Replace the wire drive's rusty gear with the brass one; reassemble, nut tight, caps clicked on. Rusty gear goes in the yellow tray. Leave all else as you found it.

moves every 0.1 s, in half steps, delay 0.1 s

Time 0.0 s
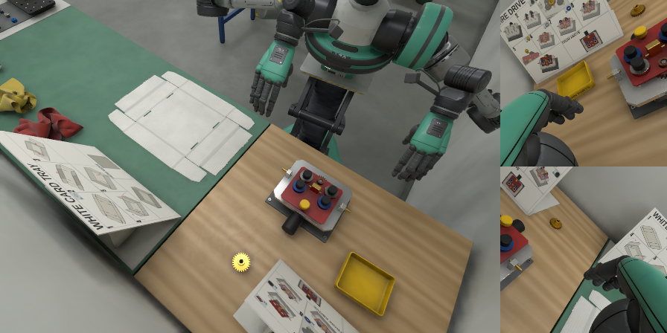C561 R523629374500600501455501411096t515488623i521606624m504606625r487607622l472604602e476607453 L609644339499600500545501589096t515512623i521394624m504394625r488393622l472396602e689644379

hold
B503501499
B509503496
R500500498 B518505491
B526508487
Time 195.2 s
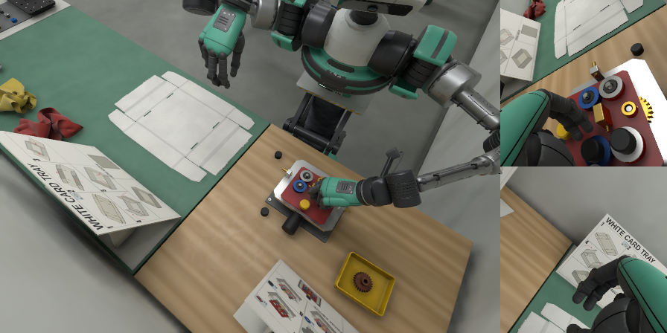C561 R493604365500600500447501415023t515528624i524566626m506566625r490540566l479539560e468601447 L559663316500600500592500461036t514479624i524428625m506429625r490458559l478459554e659616333

L445464499500508500500t501500500l500500503
L410478499500516500500t501500500r500500503l500500502
L391490499500518500500r500500502
L387498497500518500500
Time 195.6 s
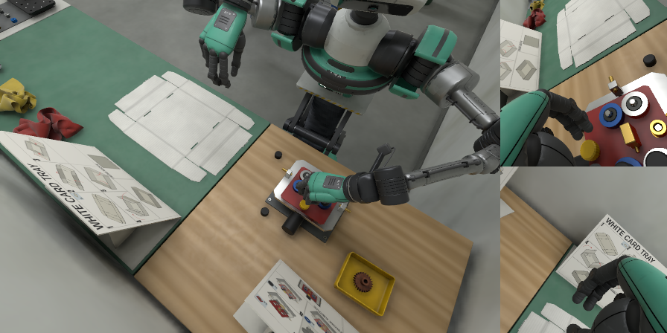C561 R493604365500600500447500415023t515528624i524566626m506566625r490540566l479539560e468601447 L547656316500600500589500455036t515479624i524428625m506428625r490460565l478461559e649613330

L385502498498518500500e374500496
L393516498498518500500e377506506
L408544499498516500500e390518513
L433576500498512500500e419536513
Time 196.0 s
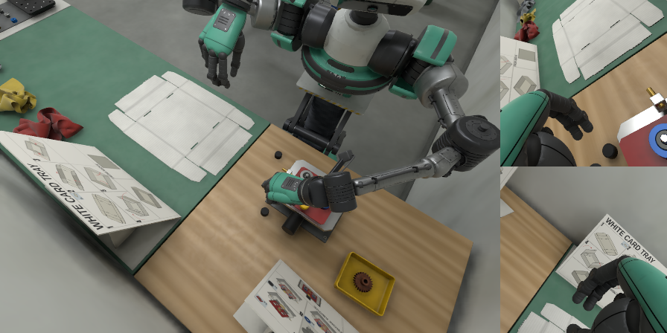C561 R493604365500600500447500415023t515528624i524566626m506566625r490540566l479539560e468601447 L525658315501600500583499444036t515479624i524428625m506428625r490460566l479461559e623613328

L465596499e459544507
L489596498e488544502
L502574498e500534500
L502546500e500522500
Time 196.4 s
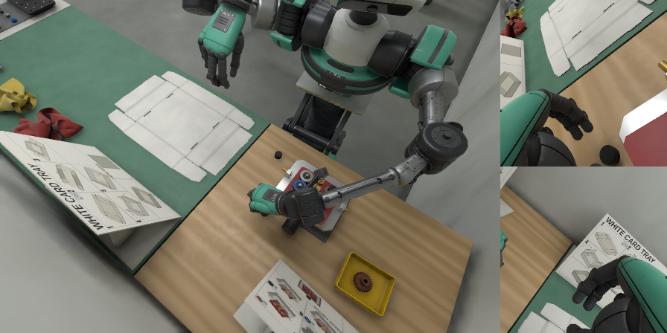C561 R493604365500600501447501415023t515528624i524566626m506566625r490540566l479539560e468601447 L518676315501600500580499441036t515479624i524428625m506428625r490460566l479461559e612621330

hold
L500506502
hold
hold
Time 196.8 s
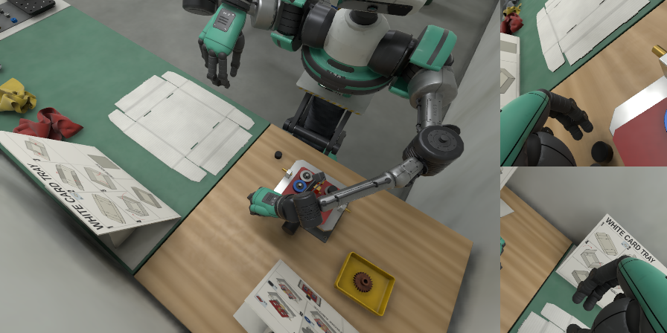C561 R493604365500600500447501415023t515528624i524566626m506566625r490540566l479539560e468601447 L518680315501600499581499441036t515479624i524428625m506428625r490460566l479461559e612624330

L500516500
L498532500t500497500i500502500m500502500
L498538502t500495500i500504500m500505500
L498528500i500504500
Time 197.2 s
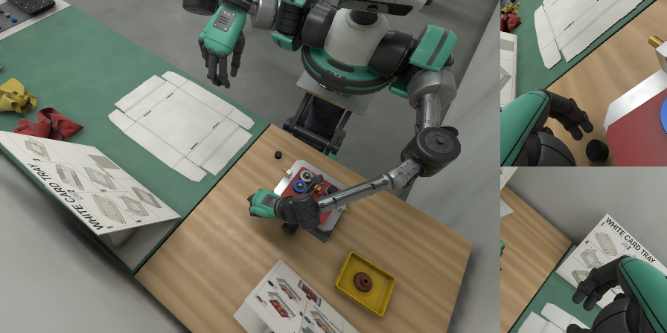C561 R493604365500600500447500415023t515528624i524566626m506566625r490540566l479539560e468601447 L518684315500600500581499441033t515477624i524429625m506429625r490460566l479461559e612626330

L500516502t500496500i500504500m500505500
L500506500t500496500i500504500m500505500
Li500504500m500505500
Lt500496500i500504500m500505500
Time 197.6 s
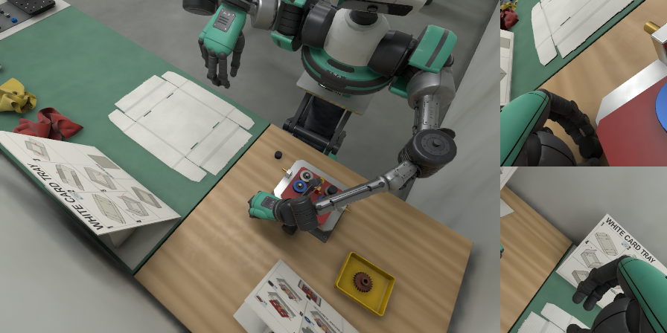C561 R493604365500600500447500415023t515528624i524566626m506566625r490540566l479539560e468601447 L518687315500600499581499441022t515472624i524434625m506436625r490460566l479461559e611628331

Lt500501500i500505500m501500500
Lt500495499i499501500m500502499
Lt501489497i499503499m500504498r500500497l500500498
Ll501500497
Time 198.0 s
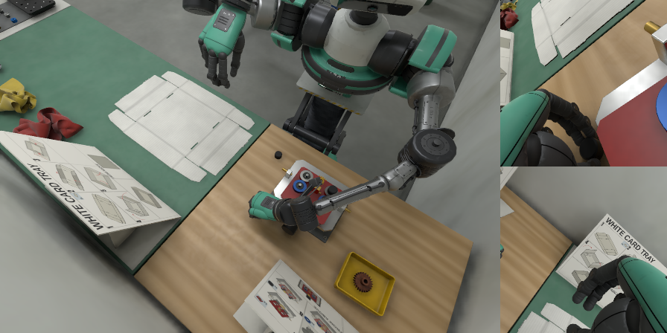C561 R493604365500600500447500415023t515528624i524566626m506566625r490540566l479539560e468601447 L518687315500600499581499441021t515472624i524436626m507437625r490460566l479461559e611628331

Lr500500497
L500488502i499505498m500505498r500500497l501499498
L500468500t501490498i499506498l501500498
L500436500m499506498r500500497l500500498e505466497
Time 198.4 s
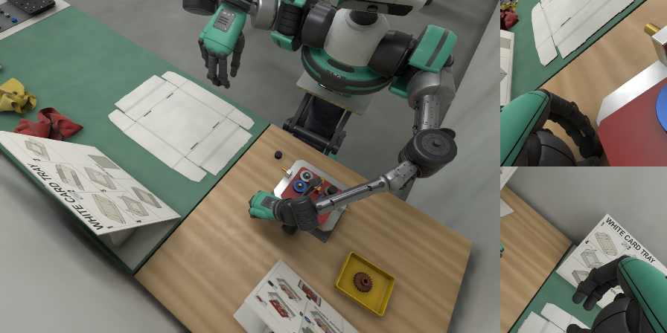C561 R493604365500600500447501415023t515528624i524566626m506566625r490540566l479539560e468601447 L518686315500600499581499441019t515470624i524435625m507437625r490460562l479460556e611628331

L500408500e505452497
L507392505r500500497l500500498e511448496
L519390510e523450495
L541406522e551456491
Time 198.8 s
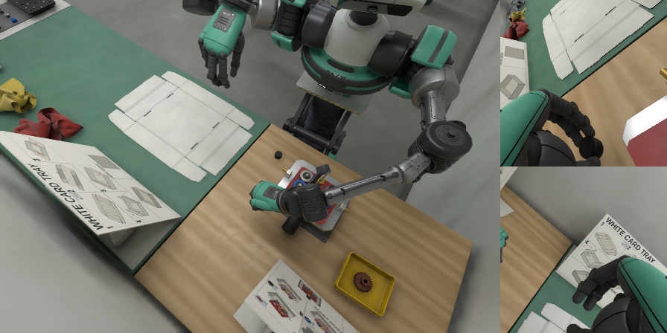C561 R493604365500600500447501415023t515528624i524566626m506566625r490540566l479539560e468601447 L519668316500600499581499441019t515471624i524436625m506438625r491460559l479460553e613620330

L571438536t500488497r499499498l500499499e585468488
L592470548502502500500t500486496i499507498m500506498l500499499e606486490
L601490552l500499499e612494497
L583508544t501486496r500498499l500499499e593500503
